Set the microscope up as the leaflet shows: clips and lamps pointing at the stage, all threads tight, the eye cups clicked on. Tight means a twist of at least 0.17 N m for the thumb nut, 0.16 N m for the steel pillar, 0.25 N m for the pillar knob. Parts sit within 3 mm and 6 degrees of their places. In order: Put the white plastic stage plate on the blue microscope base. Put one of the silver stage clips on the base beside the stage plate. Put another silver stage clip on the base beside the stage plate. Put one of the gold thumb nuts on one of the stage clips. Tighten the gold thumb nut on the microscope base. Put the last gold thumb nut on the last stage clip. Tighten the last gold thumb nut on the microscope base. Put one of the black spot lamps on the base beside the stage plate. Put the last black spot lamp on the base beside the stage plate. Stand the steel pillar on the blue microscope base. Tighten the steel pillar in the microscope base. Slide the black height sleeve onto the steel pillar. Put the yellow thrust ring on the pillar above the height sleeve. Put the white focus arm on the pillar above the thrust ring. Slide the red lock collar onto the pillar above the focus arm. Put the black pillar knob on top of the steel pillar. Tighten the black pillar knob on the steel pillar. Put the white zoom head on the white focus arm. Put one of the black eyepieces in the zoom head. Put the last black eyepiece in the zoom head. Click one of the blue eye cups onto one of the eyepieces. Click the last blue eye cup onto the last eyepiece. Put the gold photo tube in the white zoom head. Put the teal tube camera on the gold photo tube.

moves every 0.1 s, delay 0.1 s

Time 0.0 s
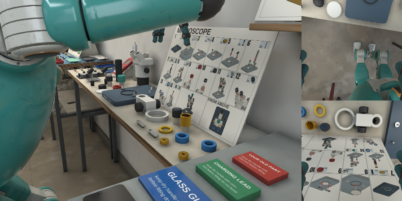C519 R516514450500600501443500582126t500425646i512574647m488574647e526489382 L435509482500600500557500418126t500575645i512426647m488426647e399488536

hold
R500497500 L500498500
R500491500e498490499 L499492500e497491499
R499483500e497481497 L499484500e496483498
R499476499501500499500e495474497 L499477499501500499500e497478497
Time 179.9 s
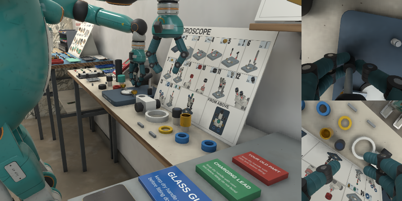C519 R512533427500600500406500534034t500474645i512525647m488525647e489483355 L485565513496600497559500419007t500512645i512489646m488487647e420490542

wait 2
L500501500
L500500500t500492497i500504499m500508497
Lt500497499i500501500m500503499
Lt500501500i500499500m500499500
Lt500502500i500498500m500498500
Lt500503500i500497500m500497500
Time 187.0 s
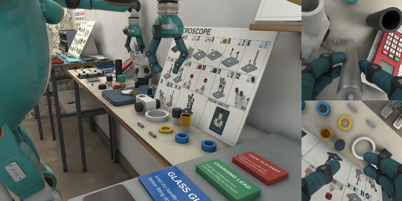C519 R512533427500600500406500534034t500474645i512525647m488525647e489483355 L478540569500600500417500555018t500518646i512484647m488482647e404475561

Lt500491497i500506498m500507498
Lt500482492i500511495m500513495
L500499500t500484493
L500495500t500484494i500511496
L500490500t500485494i500511496m500512496
L500483500t500483493i500513495m500514495
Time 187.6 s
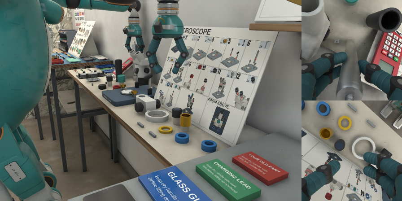C519 R512533427500600500406500534034t500474645i512525647m488525647e489483355 L478539569500600500417500555015t500516645i512485646m488483646e404475561

L500479500t500481491i500514494m500516494
L501478500t500479490i500516493m500517493
L501481500
L500488500
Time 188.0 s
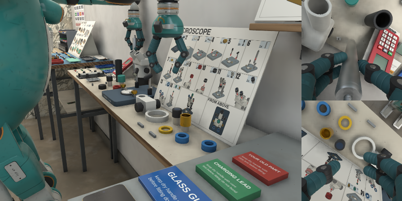C519 R512533427500600500406500534034t500474645i512525647m488525647e489483355 L478531569500600500417500555015t500516645i512485646m488483646e403471562

hold
hold
hold
L495496492500501500500
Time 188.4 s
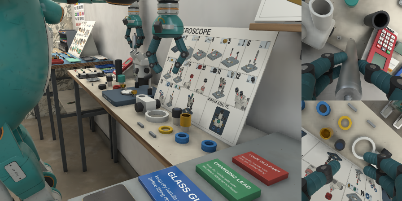C519 R512533427500600500406500534034t500474645i512525647m488525647e489483355 L478529569500600500417500555015t500516645i512486646m488483646e403470562

L489492483500502500500
L481486472500504500500
L475482462500505500500
L471479455500505500500
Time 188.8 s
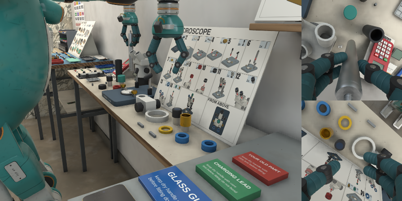C519 R512533427500600500406500534034t500474645i512525647m488525647e489483355 L472525559500600501419500559015t500516645i512486646m488483646e398468565

L472478452499505500500e485486507
L483477449499507500500e499486500
L497477448499508500500e515489492
L520480453499507500500e533492482
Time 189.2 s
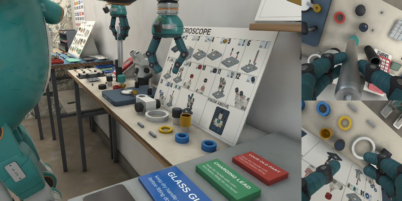C519 R512533427500600500406500534034t500474645i512525647m488525647e489483355 L462515538501600501425500566015t500516645i512486646m488483646e393462567

L540484460499507500500
L550488467500506500500
L553488471500506500500
L554489472500506499500
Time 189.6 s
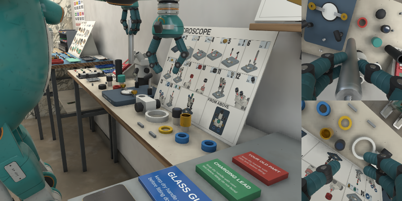C519 R512533427500600500406500534034t500474645i512525647m488525647e489483355 L480509521501600500432500573015t500516645i512486646m488483646e410460556

L552493473500506499500
L545509476500506499500
L534527482500505499500
L519541491
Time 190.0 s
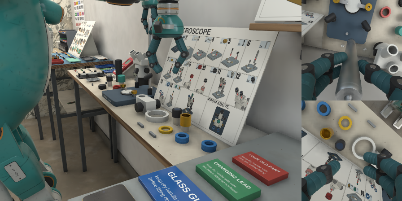C519 R512533427500600500406500534034t500474645i512525647m488525647e489483355 L501510510501600499439501579015t500516645i512486646m488483646e428459535

L506545498500501498500
L500537501
L500524501500501499500
L500510500
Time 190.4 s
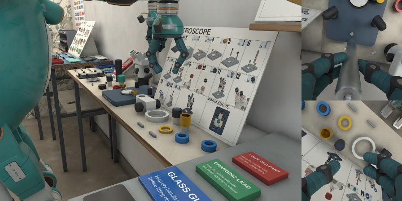C519 R512533427500600500406500534034t500474645i512525647m488525647e489483355 L504527508502600499441502580015t500516645i512486646m488483646e432468530

L500503500
hold
hold
L494500496
